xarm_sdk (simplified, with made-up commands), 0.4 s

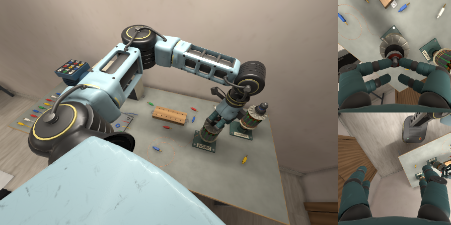R 270 -389 589, 0 0 -100, 0 100 0, 112, tips 19 -66 131, 19 66 131, -19 66 131, -19 -66 131. L 431 71 220, 1 1 -100, 96 -27 1, 11, tips 19 15 109, 19 -12 106, -19 -15 109, -19 15 109. Base. Head 42 54. Camera 102 48 645, 44 40 -81, 67 -74 0
right.set_servo_cartesian([269.6, -389.0, 589.3, 179.8, 0.1, -179.9])
right.set_gripper_position(850)
right.move_thumb(18.6, -65.8, 131.2)
right.move_index(18.6, 65.7, 131.2)
right.move_middle(-18.6, 65.7, 131.2)
right.move_ring(-18.6, -65.7, 131.2)
left.set_servo_cartesian([431.0, 70.6, 219.9, 179.4, -0.8, 74.3])
left.set_gripper_position(82)
left.move_thumb(18.6, 14.5, 108.9)
left.move_index(18.6, -12.5, 106.2)
left.move_middle(-18.6, -14.8, 109.1)
left.move_ring(-18.6, 14.6, 109.1)
base.move(0.0, 0.0, 0.0)
head.move(42.1, 54.0)

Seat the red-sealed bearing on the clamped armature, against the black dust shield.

right.set_servo_cartesian([271.6, -388.9, 589.3, 179.9, -0.1, -179.9])
left.set_servo_cartesian([430.7, 70.3, 204.8, 180.0, 0.1, 74.3])
left.set_gripper_position(166)
left.move_thumb(18.6, 15.6, 111.2)
left.move_index(18.6, -21.7, 116.3)
left.move_middle(-18.6, -14.6, 109.5)
left.move_ring(-18.6, 14.8, 109.3)
base.move(-0.1, -0.1, 0.0)
head.move(42.0, 54.0)
